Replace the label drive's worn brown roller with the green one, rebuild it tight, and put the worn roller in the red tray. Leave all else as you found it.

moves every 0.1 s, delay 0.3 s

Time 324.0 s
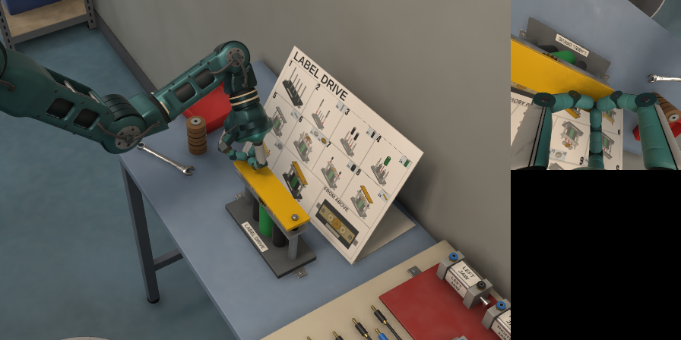C546 R498770517500600501441499580009t500487637i511506637m489507637e433724492

R500515499500446499500
R501513499501488499500
R500507500501533500500i498499498
R500503501500557500500
R500502501499562500500
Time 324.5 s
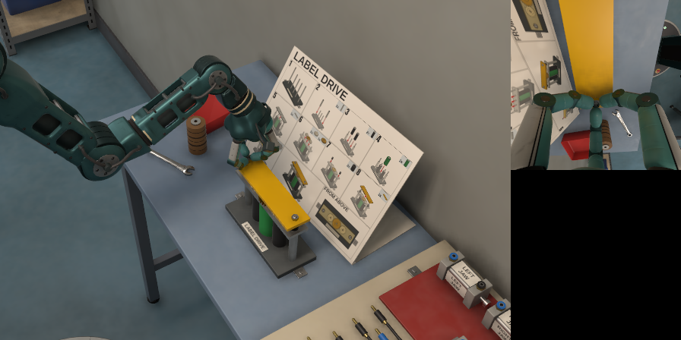C546 R497772517500600499400500495010t500487637i512507638m488507637e426731483

R500501501499563500500
R501500500499555500500m501499499
R501492500500513500500t500501499
R500484501500468500500i498499499
R499487500500444500500
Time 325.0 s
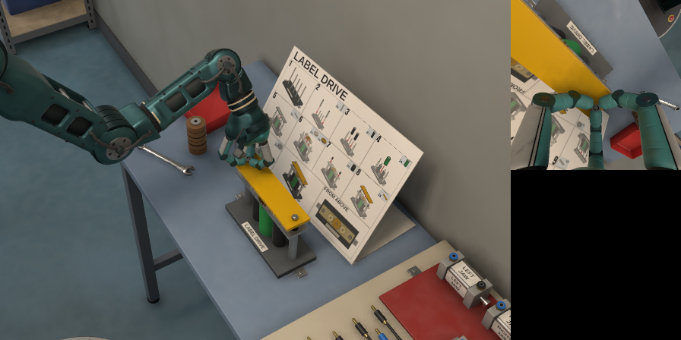C546 R497773517500600500441500581011t500487637i512507637m488507637e435722493

R499495499499439500500
R499509498500438500500m500500501
R501517499500446500500i501500500
R501514500500488500500t500500501
R499509500500534500500
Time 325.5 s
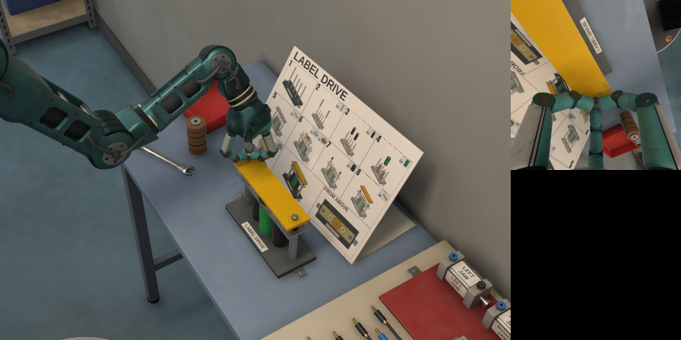C546 R497768517500600500404500528008t500488636i510506636m489506636e427730485

R499509500500558501500t500497503i502501503
R499509500500563501500t500497504i503502504
R499508501500563501500t500496505
R499507501499555501500i503502505
R500499501499514501500i504502506
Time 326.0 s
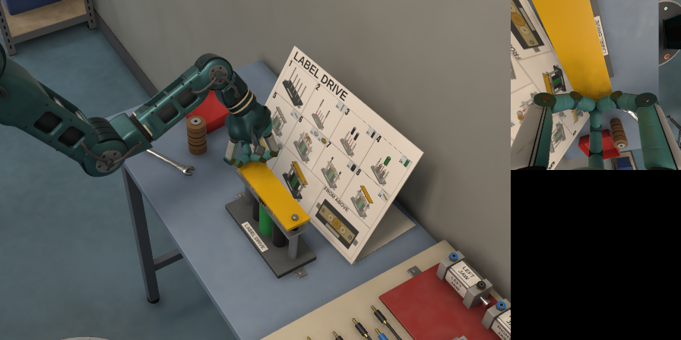C546 R498771517501600500412500548006t500489634i509505634m489507637e431727489

R500492501499469501500t500495506
R499492500499445501500t500498502i504502504
R498496498499439500500t500501499i501501501
R498507498500438500500t500502498i499499498
R499516498501446499500t500502498i498499497
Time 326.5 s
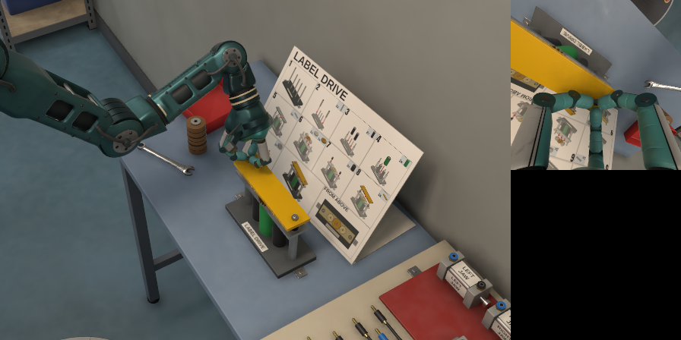C546 R498769517500600500425500567011t500485639i512507639m489506637e431726490

R500514499501488499500
R501507500500533500500
R501503501500557501500t500501499m501499499
R500502501500563500500
R500502500499563500500i498499499
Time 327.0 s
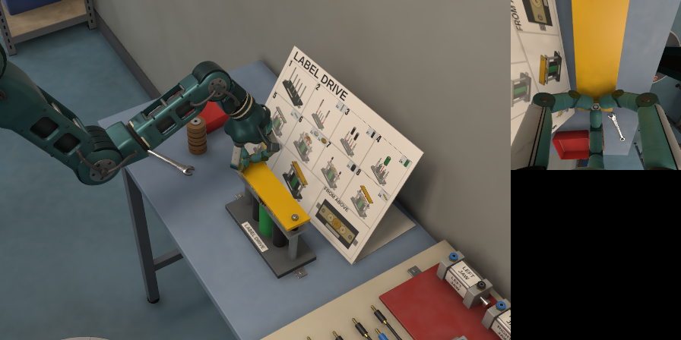C546 R497773517500600500400500507011t500487637i512507637m488507637e426730484

R500500500499555500500
R500492500499514501500
R500485501499468501500
R500487500500443500500
R499495498500439500500
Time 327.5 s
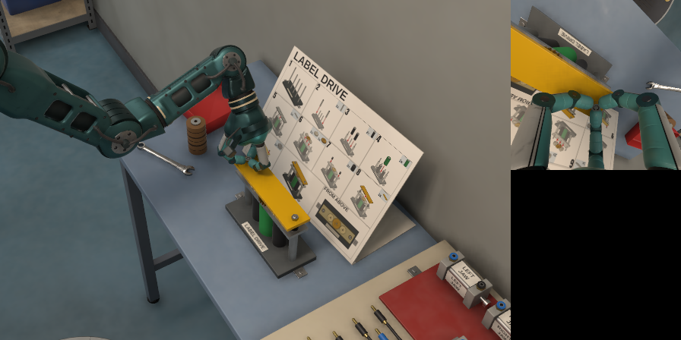C546 R497772517501600500452500587011t500487637i512507637m488507637e435722493

R499508498500438500500
R500517499500446499500i501500500
R501515500500488500500
R500508500500534501500i502501503
R500507501500558501500
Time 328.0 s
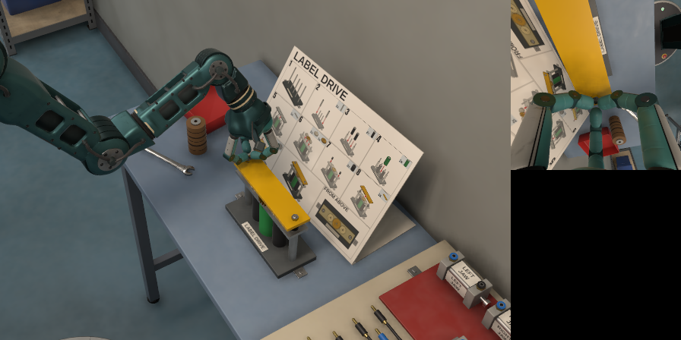C546 R497770517500600500400500506008t500487636i510506636m489506636e426731483

R500507501500563500500i503502505
R500507501500563500500i503502506
R500505500499556501500i504502507
R500497501499514501500i504503508
R501490501499469501500i505503508
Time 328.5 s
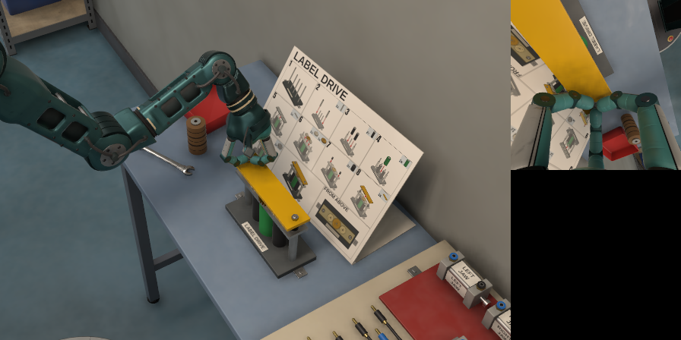C546 R497771517501600501425500566008t500487636i509505632m489507636e433725491

R499492500499444500500i505503506
R498495498499443499500i502501501
R498498498499463499500i498499497
hold
R501501500500498500500i498499497
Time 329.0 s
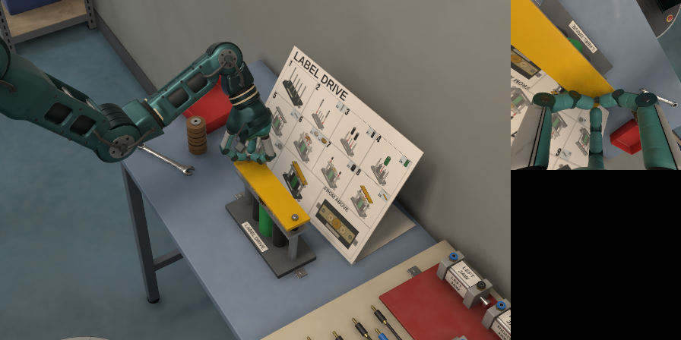C546 R498769517500600500413500549011t500487636i514508641m489506636e429728488

hold
R500502500500496500500
R499509500500475501500
R499516499500461501500
R500513499501491500500
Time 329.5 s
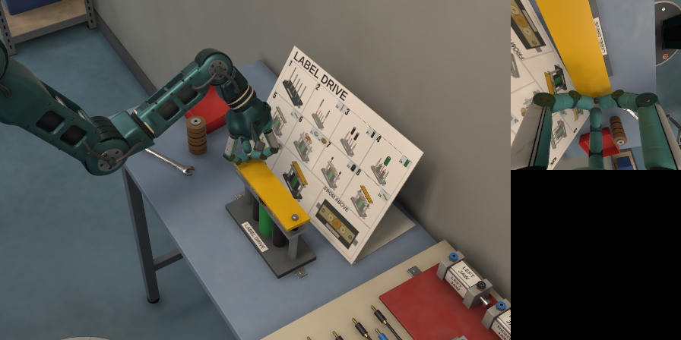C546 R498769517500600500404501528009t500487636i511507637m489506636e428729486

R500508499501533500500
R500507501500557501500i503502505
R501507501499563501500
R501507501499563500500i504502506
R501505501499555500500i504503507
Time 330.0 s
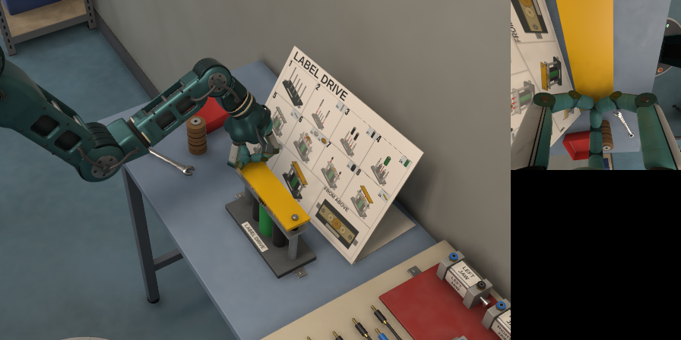C546 R497772517500600501404500527007t500487636i509505632m488507636e429728487

R501497501499513500500i505503508
R501490501499468501500i506503508
R499491500499444501500i505503506
R498496499500439499500i502501502
R498507499500438499500i498499497
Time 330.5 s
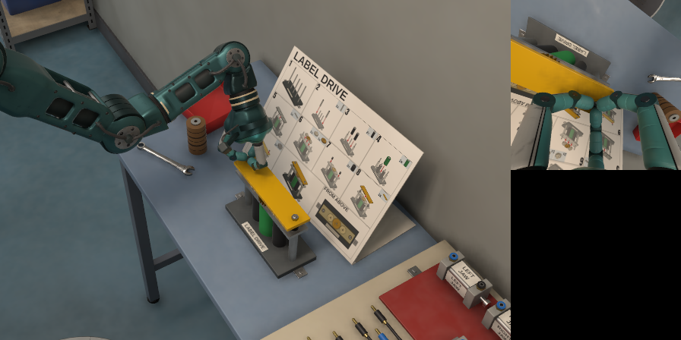C546 R498770517500600501441500580009t500487636i511506637m489506636e433724492

R500515499500446499500i497498496
R501514499500488499500
R500509500501533500500t500498502
R499508500500557501500t500497504
R500508500500563501500t500497503i497498498m502499499
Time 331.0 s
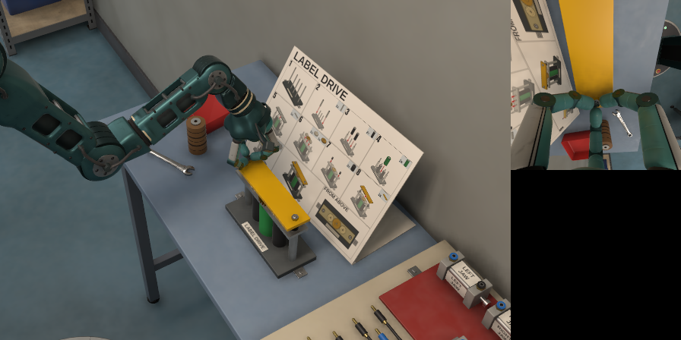C546 R498771517501600500400501494008t500489633i512507637m489506636e426731483

R499507500500564501500t500499502i495497496m504498497
R499505500499556501500m504498498
R500497501499514501500i495497497
R500489501499468501500
R500489500499444500500
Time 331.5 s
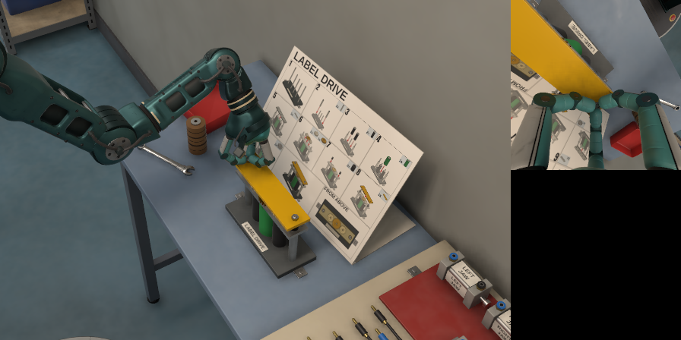C546 R497772517501600501441499581007t500490632i512507636m489506635e435722493

R500495498500439499500t500498502i500500501m498501502
R499508497500438500500i503502502m497502502
R500516498500446500500
R501514500500488500500
R500509500500534500500m498501502
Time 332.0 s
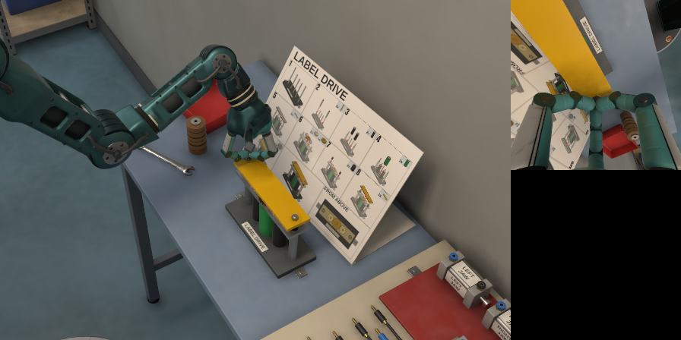C546 R497769517500600500404500527005t500488635i509505635m491505635e427730485

R499508500500558501500i502501503
R500508501500563501500i503502504m497502504
R500508501499564501500i503502505m497502505
R500506500499556501500i504502506m496502506
R500498501498514501500m495503506
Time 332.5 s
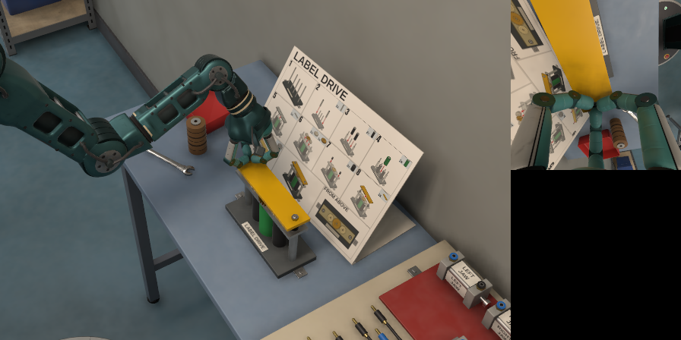C546 R497771517500600501412500548006t500487636i509505633m491505633e431727489

R500491501498468501500i505503506m495503506
R499492500499444500500i504502504m495503504
R498496498500439499500i501500501m500500499
R498507498500438500500i498499498m502499497
R500516498500447499500
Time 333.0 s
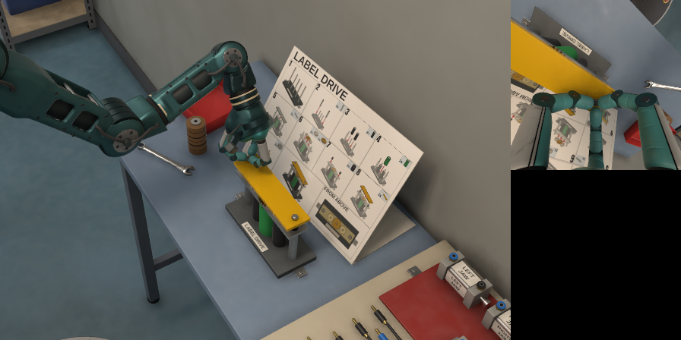C546 R498769517499600500425499566012t500487636i513507639m487508639e431726490

R501514499500488499500
R501507500500533500500
R500503501500557501500i499500499
R500503501500563500500t500501500m502499500
R500502501500564500500
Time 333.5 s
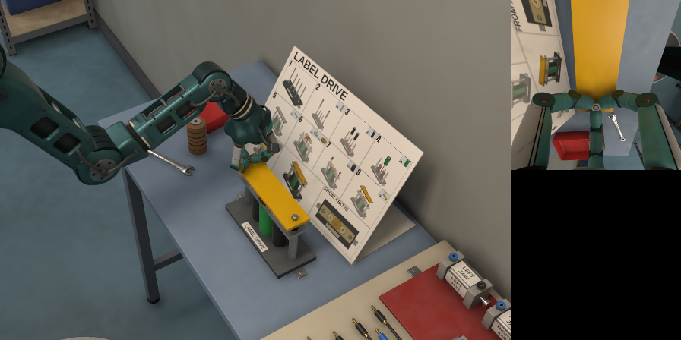C546 R497773517500600500400500507011t500487636i512507637m488507637e427730484

R501500500499556500500
R501493500499514500500
R500486501499468500500i498499500m502499500
R499487500499444500500t500501500
R499495498499439500500m500500499
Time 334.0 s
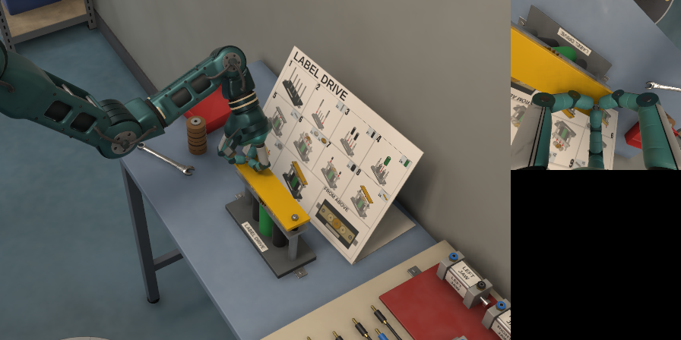C546 R498772517500600501451499587011t500487637i512507637m488507637e435723493

R499508498500438500500m499500500
R501517499500447500500i501500500
R501514500500488500500t500499500
R499510499500533501500
R499509500500557501500t500499500i502501503
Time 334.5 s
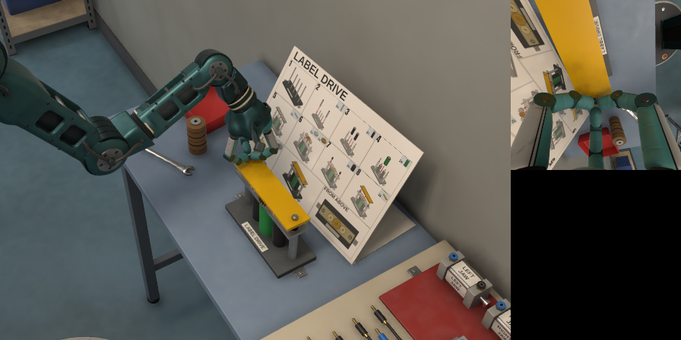C546 R497771517500600500400500506007t500488636i510506636m490506636e426731483

R500509500500563501500m498501504
R500508501499564501500i503502504m497502504
R500506500499556501500i503502505m496502505
R500499500498514501500
R500491501499469501500i504502506m495503506
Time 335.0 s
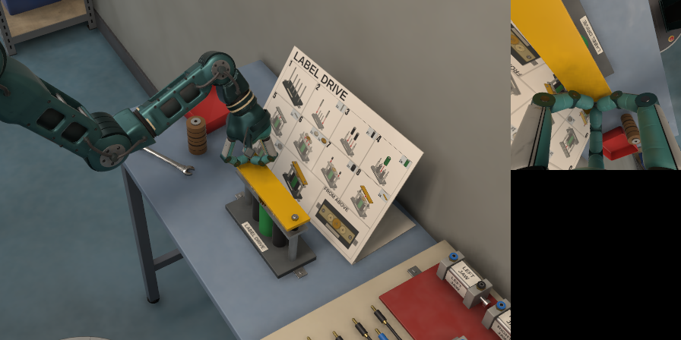C546 R498771517501600502425500566006t500487636i510506633m491505634e433724491

R499491500499445501500
R499495498499443499500i501500501m500500499
R499498498499463499500i499499498m502499498
R500499498500486499500
Rm501499499
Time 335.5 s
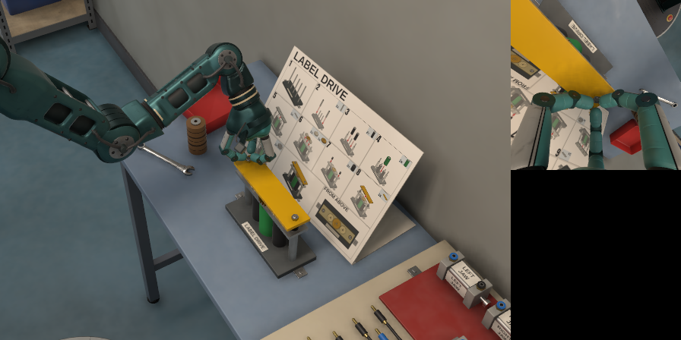C546 R498769517499600500413499549012t500487636i513507639m487508639e429728488

R500502501
R500503501500496501500
R499510500500475501500
R499516499500461500500
R499513499500491499500
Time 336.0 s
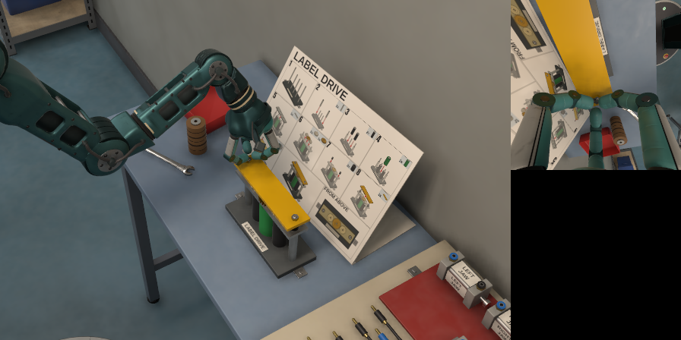C546 R498769517500600500404500528010t500487636i512507637m489507637e428729486

R500508499500533500500
R501507501500557501500
R501507501500563501500i504502506m501499499
R501507501500564500500t500501500i504502507
R501505501499555500500i504502508
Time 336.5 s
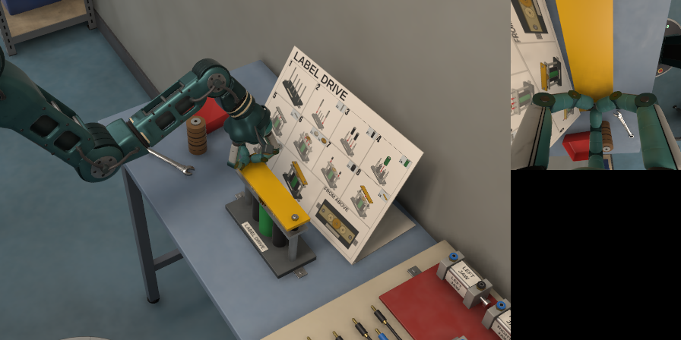C546 R497772517500600500404500527008t500487636i509505632m488507637e428728487

R501497501499513501500i505503508m502499499
R501490501499468501500i506503509
R500491500499444500500m501500500
R499496499500438499500i502501502
R498507499500438499500i498499497
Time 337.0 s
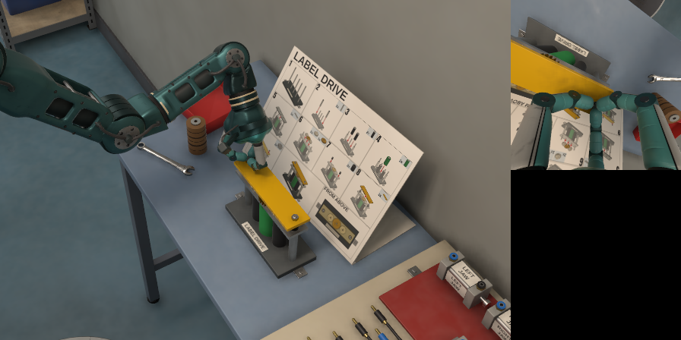C546 R498771517500600501441499581008t500487636i510506637m489506636e433724492

R500515499500446499500i497498496
R501514499500488500500
R500509500501533501500t500498502i499499498
R500508500500558501500t500497504
R500508500500563501500t500496505
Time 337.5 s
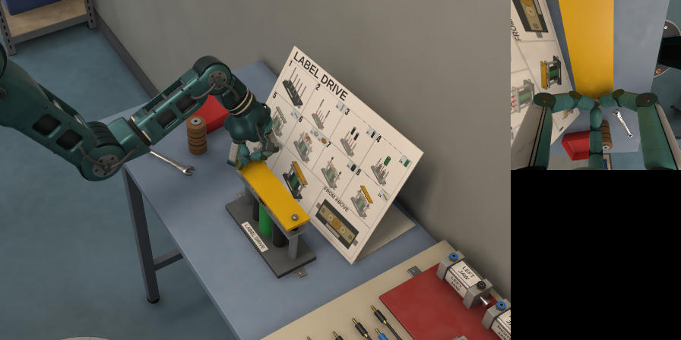C546 R498771517501600500400501494008t500490634i512507638m489506636e426731483

R499507500499564501500t500495506i498499499m500500501
R499505500499555501500
R500498501499514501500t500494507i498499498
R500491501499469501500t500494507i498499498
R500491500499444500500t500494507
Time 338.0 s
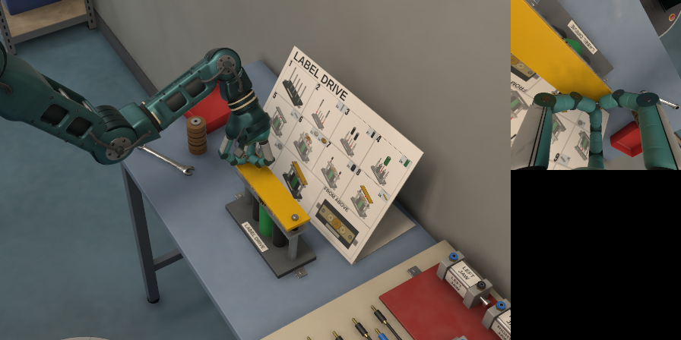C546 R498772517500600501441499581008t500490633i512507637m489507636e435722493

R499496498500438499500t500498502i499499500
R499507498500438499500t500502498i500500501
R500516498500447499500t500503496
R500514500500488500500t500503497
R500508500500533501500
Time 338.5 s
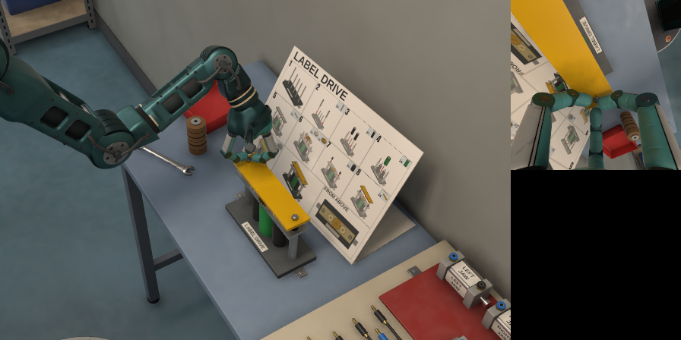C546 R497769517500600500404500527011t500484640i510506636m489507637e427730485

R501507501500557501500t500501499i503502505m501499499
R501507501500563500500i504502506
R501507501500564500500t500501499i504502507
R501505501499556500500i505503507
R501497501498514501500i505503508
